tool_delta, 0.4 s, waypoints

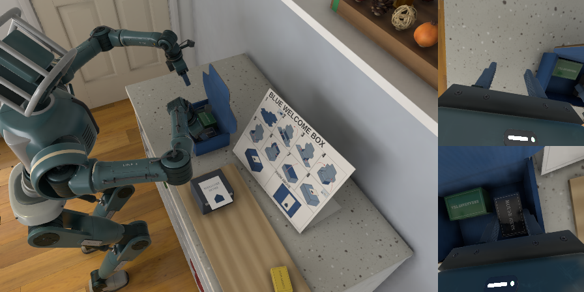R -59 1040 930, 41 89 19, 41 0 -91, 49. L -148 970 1193, 23 97 10, 41 0 -91, 60. Base. Camera 1093, 0 77 64, 100 0 0

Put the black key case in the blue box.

R486499525500500500488 L500500500 B500500500
